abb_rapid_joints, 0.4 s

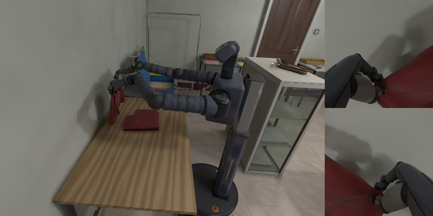R joints 86 6 -58 34 68 -41 -5, 834 -37 1088, 36 24 -90, 81 40 43, 3, tips 19 32 124, 21 50 126, 7 50 125, -13 47 122, -28 49 109. L joints 95 24 -90 75 35 -69 78, 766 137 1087, 43 6 -90, -87 -26 -43, 2, tips 16 -34 125, 21 -52 126, 6 -52 126, -13 -48 122, -27 -49 109. Torso joints 670. Base. Camera 124 1089 1607, 25 -83 -50, -95 -30 4
T_ROB_R: MoveAbsJ [85.8,6.2,-58.1,34.4,68.4,-41.4,-4.9], vmax, fine, tool0;
T_ROB_R: g_MoveTo 3.1;
T_ROB_R: Set_thumb [18.5,31.8,124.2];
T_ROB_R: Set_index [21.3,50.2,125.6];
T_ROB_R: Set_middle [7.2,49.7,125.0];
T_ROB_R: Set_ring [-12.5,47.2,122.0];
T_ROB_R: Set_little [-27.5,49.3,109.1];
T_ROB_L: MoveAbsJ [95.2,23.8,-89.8,74.9,35.2,-69.4,78.1], vmax, fine, tool0;
T_ROB_L: g_MoveTo 2.3;
T_ROB_L: Set_thumb [15.7,-34.4,124.6];
T_ROB_L: Set_index [21.4,-51.7,126.1];
T_ROB_L: Set_middle [5.7,-51.7,126.1];
T_ROB_L: Set_ring [-13.2,-48.5,121.7];
T_ROB_L: Set_little [-27.1,-49.2,108.7];
Set_torso [670.2];
Set_base [0.0,0.0,0.0];

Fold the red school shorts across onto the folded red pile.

T_ROB_R: MoveAbsJ [85.7,6.5,-58.3,35.0,68.0,-41.3,-4.3], vmax, fine, tool0;
T_ROB_R: g_MoveTo 0.0;
T_ROB_R: Set_thumb [20.7,72.4,103.3];
T_ROB_R: Set_index [18.4,25.7,112.8];
T_ROB_R: Set_middle [5.2,39.5,119.5];
T_ROB_R: Set_ring [-12.5,47.7,121.8];
T_ROB_R: Set_little [-27.7,50.0,109.1];
T_ROB_L: MoveAbsJ [95.2,23.9,-89.8,75.1,35.1,-69.6,78.3], vmax, fine, tool0;
T_ROB_L: g_MoveTo 0.0;
T_ROB_L: Set_thumb [20.4,-76.1,102.7];
T_ROB_L: Set_index [18.2,-25.3,112.6];
T_ROB_L: Set_middle [5.0,-38.9,118.6];
T_ROB_L: Set_ring [-12.8,-47.6,121.1];
T_ROB_L: Set_little [-27.1,-49.6,109.2];
